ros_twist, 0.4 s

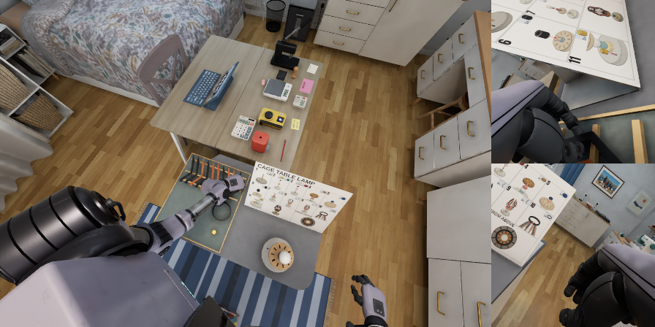R 387 -374 159, 20 12 -97, 91 35 23, 15, tips 15 32 124, 22 62 125, 5 61 125, -11 40 66, -27 37 60. L 378 261 26, 23 14 -96, -84 53 -12, 0, tips 14 -37 124, 21 -56 125, 5 -44 65, -12 -41 58, -27 -38 53. Base. Head 44 67. Camera 202 40 1008, 28 27 -92, 69 -72 0

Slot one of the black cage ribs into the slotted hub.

right_twist: {linear: {x: -0.004, y: 0.140, z: 0.059}, angular: {x: 0.10, y: -0.29, z: 0.67}}
right_gripper: {position: 0.015}
right_thumb: {thumb_x: 0.000, thumb_y: 0.000, thumb_z: 0.000}
right_index: {index_x: 0.000, index_y: 0.000, index_z: 0.000}
right_middle: {middle_x: 0.000, middle_y: 0.000, middle_z: 0.000}
right_ring: {ring_x: 0.000, ring_y: 0.000, ring_z: 0.000}
right_little: {little_x: 0.000, little_y: 0.000, little_z: 0.000}
left_twist: {linear: {x: -0.025, y: -0.009, z: 0.124}, angular: {x: -0.12, y: -0.24, z: 0.04}}
left_gripper: {position: 0.000}
left_thumb: {thumb_x: 0.000, thumb_y: 0.000, thumb_z: 0.000}
left_index: {index_x: 0.000, index_y: 0.000, index_z: 0.000}
left_middle: {middle_x: 0.000, middle_y: 0.000, middle_z: -0.006}
left_ring: {ring_x: 0.000, ring_y: -0.002, ring_z: -0.004}
left_little: {little_x: 0.000, little_y: -0.002, little_z: -0.004}
cmd_vel: {linear: {x: 0.000, y: 0.000}, angular: {z: 0.000}}
head: {pan: 0.00, tilt: 0.00}
